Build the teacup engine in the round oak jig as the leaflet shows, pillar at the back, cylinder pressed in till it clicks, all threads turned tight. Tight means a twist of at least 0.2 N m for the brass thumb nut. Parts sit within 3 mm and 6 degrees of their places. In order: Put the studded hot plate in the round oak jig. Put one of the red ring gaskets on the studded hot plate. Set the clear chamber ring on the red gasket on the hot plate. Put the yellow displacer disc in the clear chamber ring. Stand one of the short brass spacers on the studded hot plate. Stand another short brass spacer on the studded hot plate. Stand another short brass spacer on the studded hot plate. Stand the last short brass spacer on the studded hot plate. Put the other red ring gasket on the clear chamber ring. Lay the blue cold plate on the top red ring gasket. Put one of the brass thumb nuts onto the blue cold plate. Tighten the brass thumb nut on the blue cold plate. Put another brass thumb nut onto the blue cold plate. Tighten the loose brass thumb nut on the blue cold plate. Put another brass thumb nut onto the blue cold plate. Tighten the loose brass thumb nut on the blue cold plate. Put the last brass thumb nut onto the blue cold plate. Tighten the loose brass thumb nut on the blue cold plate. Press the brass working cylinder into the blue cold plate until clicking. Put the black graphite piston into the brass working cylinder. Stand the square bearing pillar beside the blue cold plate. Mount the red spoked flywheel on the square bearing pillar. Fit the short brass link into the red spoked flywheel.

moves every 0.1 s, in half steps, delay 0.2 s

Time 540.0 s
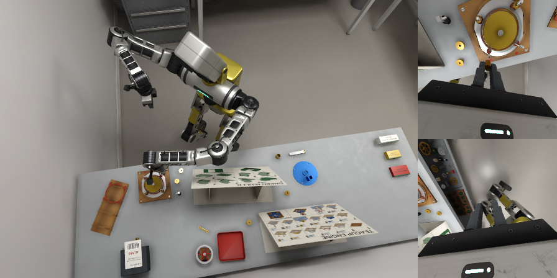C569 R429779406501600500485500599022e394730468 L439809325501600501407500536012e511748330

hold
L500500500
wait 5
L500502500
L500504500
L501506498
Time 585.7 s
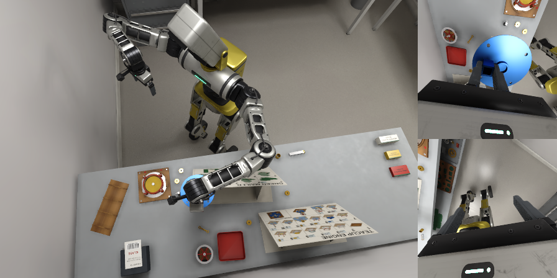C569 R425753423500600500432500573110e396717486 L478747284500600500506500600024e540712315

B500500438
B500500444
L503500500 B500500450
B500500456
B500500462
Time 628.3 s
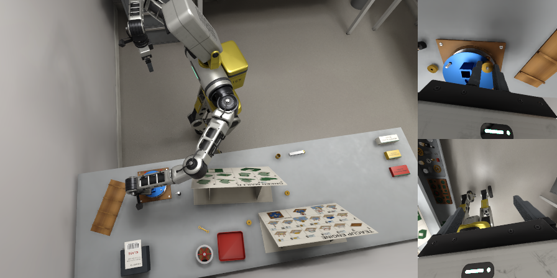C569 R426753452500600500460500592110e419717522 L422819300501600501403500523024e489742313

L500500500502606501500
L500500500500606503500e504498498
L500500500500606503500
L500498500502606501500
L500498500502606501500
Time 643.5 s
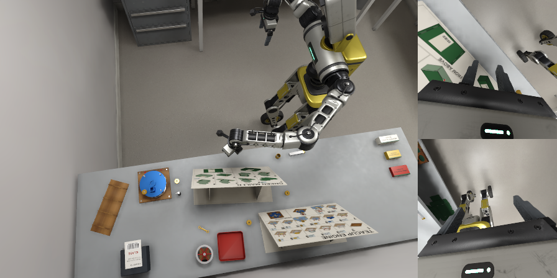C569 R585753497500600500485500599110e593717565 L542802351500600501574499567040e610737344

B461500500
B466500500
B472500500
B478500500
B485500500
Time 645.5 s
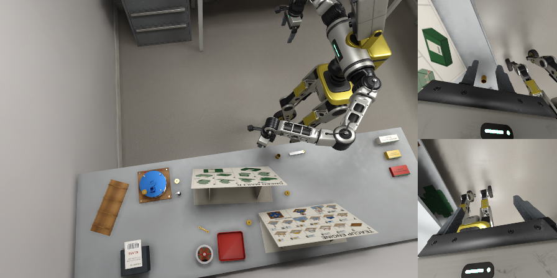C569 R607753500500600500485500599110e618717569 L580803355500600500535500594040e647735339

L580504405500458500500
L580506402500458500500
L575510402501458498500
L563518398500458497500
L550528393498460499500
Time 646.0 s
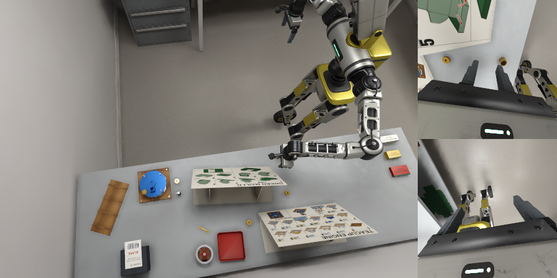C569 R607753500500600500485500599110e618717569 L601805328500600501495499600040e671736331

L534538391498460499500
L523546395500460500500
L513556422499466502500
L507562450497472500500
L502554477498482499500e469514505
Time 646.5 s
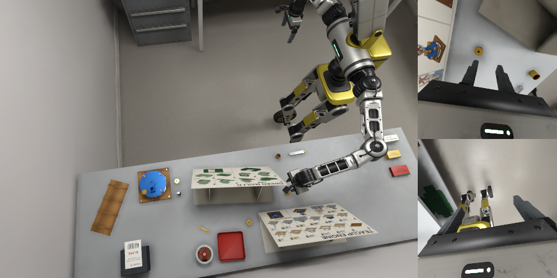C569 R607753500500600500485500599110e618717569 L609818302500600501460499592040e672739331

L500542493500492500500e479508505
L498522499
hold
hold
hold
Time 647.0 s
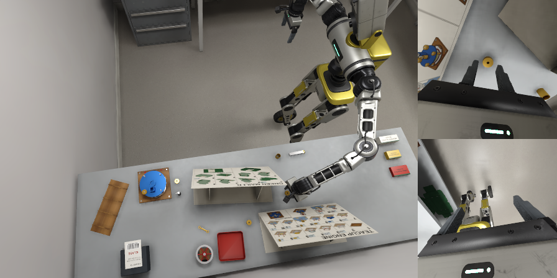C569 R607753500500600500485500599110e618717569 L609825300500600500454500589040e667742332

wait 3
L497514500
L496526499498498499500
L497530500
L497526500
L500514500
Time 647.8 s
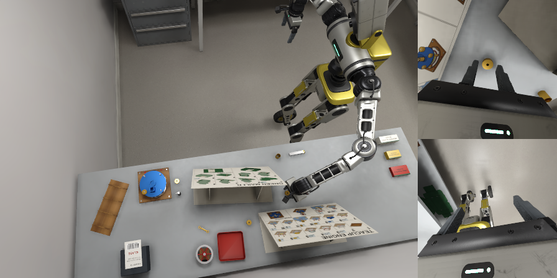C569 R607753500500600500485500599110e618717569 L609829300500600500454500589040e665744333

L500504500
hold
L500500500500500500476
hold
hold
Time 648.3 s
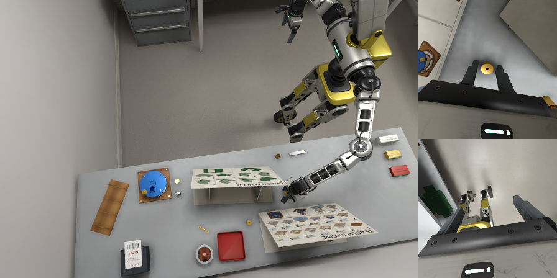C569 R607753500500600500485500599110e618717569 L609831300500600500454501589037e664744333

hold
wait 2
L500474500
L500448507
L502436534500502500500
L504436565
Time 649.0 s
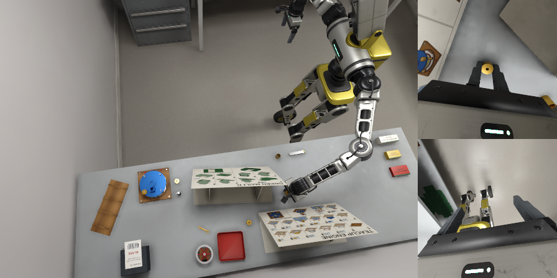C569 R607753500500600500485500599110e618717569 L608828300500600499454501589024e667742332

L503444590500502500500
L503456607503504500500
L504464612
L503464614501502498500
L504464615500502500500
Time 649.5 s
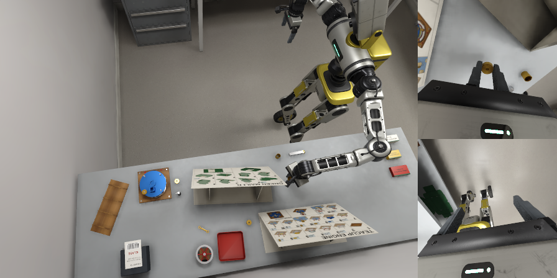C569 R607753500500600500485500599110e618717569 L609812325500600500456500590024e679737330

L504462615
L504464612503502500500
Re500502500 L503466607501504498500e474490501
L504470595
L503474580
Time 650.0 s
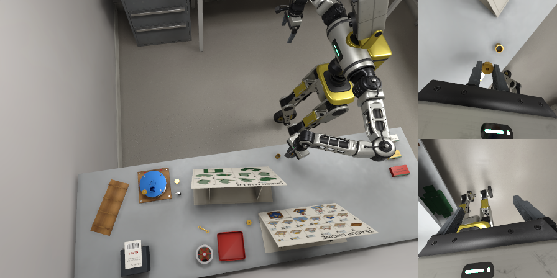C569 R607753500500600500485500599110e618717569 L611803353500600499458501591024e677736331

L502482558503502500500
L500488540
L502494521
hold
hold
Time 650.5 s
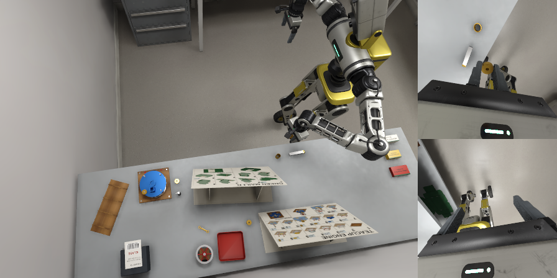C569 R607753500500600500485500599110e618717569 L611797370500600500459500591024e671735331

hold
L500500500
hold
B503500500
B508500500
B515500500
B520500500
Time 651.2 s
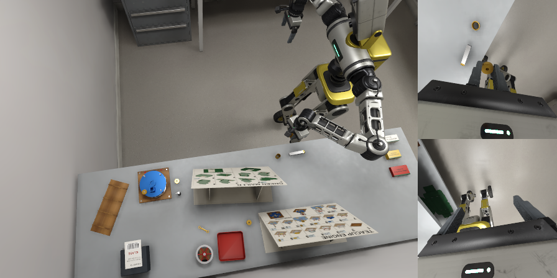C569 R606753500500600500485500599110e616717569 L610797370500600500459500591024e670735331

B526500500
B531500500
B536500500
B541500500
B545500499
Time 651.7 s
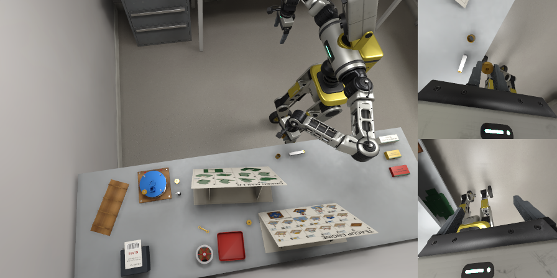C569 R591753498500600500485500599110e601717566 L595797368500600500459500591024e655735329

B550500499
B554500500
B558500500
B561500500
B564500500
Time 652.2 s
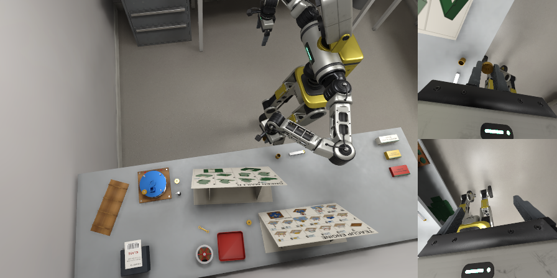C569 R563753494500600500485500599110e573717562 L567797364500600500459500591024e627735324

B566500500
B568500499
B570500499
B572500500
B573500500
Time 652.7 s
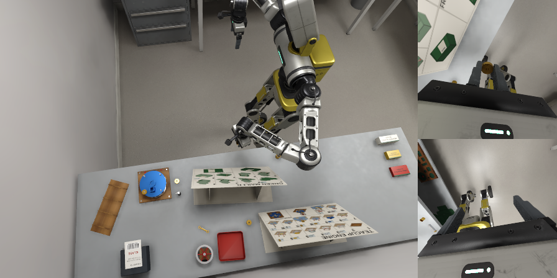C569 R530753489500600500485500599110e537717557 L534797359500600500460500591024e590735319

B573500500
B572500500
B572500500
B571500499
B569500499
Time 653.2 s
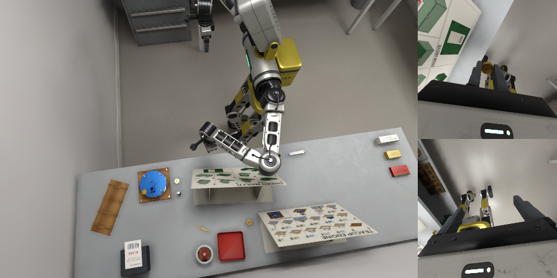C569 R490753483500600500485500599110e497717551 L494797353500600500460500591024e550735313

B567500500
B565500500
B562500500
B559500500
B555500500
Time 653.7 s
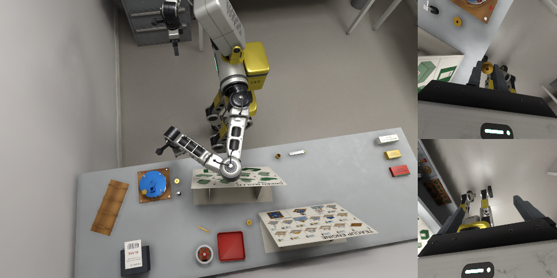C569 R453753477500600500485500599110e461717546 L457797347500600500460500592024e514735307

B551500499
B547500499
B543500500
B538500500
B532500500
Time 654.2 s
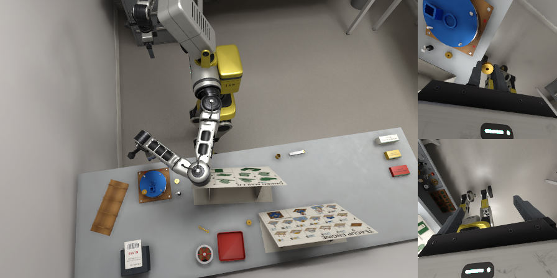C569 R425753473500600500486500599110e434717542 L428797343500600500460500592024e486735303

B527500500
B522500500
B516500500
B510500500
B505500500
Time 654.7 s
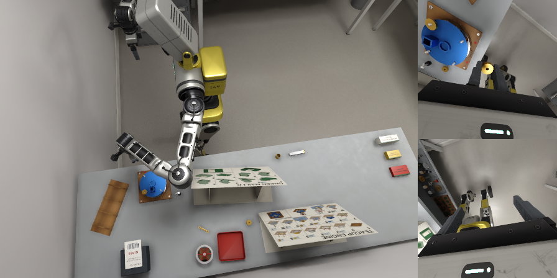C569 R409753471500600500486500599110e420717540 L412797341500600500460500592024e472735301

B501500508
B500500523
B500500541
R500500497 B500500554
L501500498 B500500560
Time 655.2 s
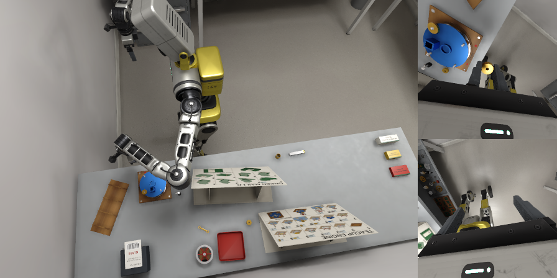C569 R406753467500600500481500598110e412717535 L416797337500600500456500590024e480735300

B500500557
R500500500 B500500548
B500500533
B500500515
R500500503 L497500500
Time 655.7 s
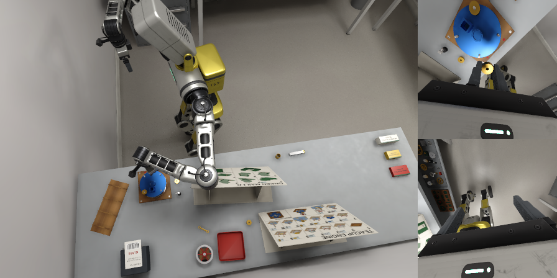C569 R401753450500600500462500592110e394717518 L437797325500600500438500579024e506735302

hold
L499500502
hold
hold
hold
